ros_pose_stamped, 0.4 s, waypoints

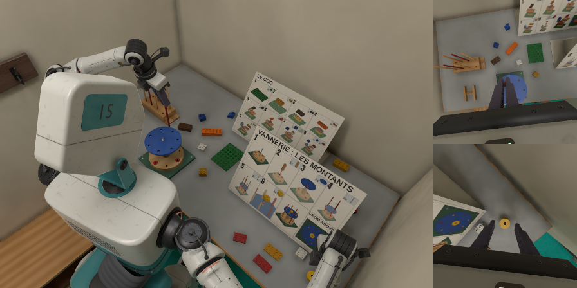R 198 -590 827, 0 0 -100, -95 -32 0, 56. L 461 113 1074, 27 -7 -96, -28 -96 -1, 6. Base. Camera -184 -427 1812, 57 28 -77, 45 -89 0
right_pose: {position: {x: 0.1983, y: -0.5899, z: 0.8270}, orientation: {x: -0.811, y: 0.585, z: 0.000, w: 0.001}}
right_gripper: {position: 0.0563}
left_pose: {position: {x: 0.4606, y: 0.1126, z: 1.0743}, orientation: {x: 0.980, y: -0.138, z: 0.141, w: 0.015}}
left_gripper: {position: 0.0065}
base: {forward: 0.0000, left: 0.0000, turn_left: 0.000}

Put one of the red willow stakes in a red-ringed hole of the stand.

left_pose: {position: {x: 0.3986, y: 0.0502, z: 1.0934}, orientation: {x: 0.969, y: -0.205, z: 0.136, w: 0.027}}
left_gripper: {position: 0.0004}
base: {forward: -0.0001, left: 0.0000, turn_left: 0.000}
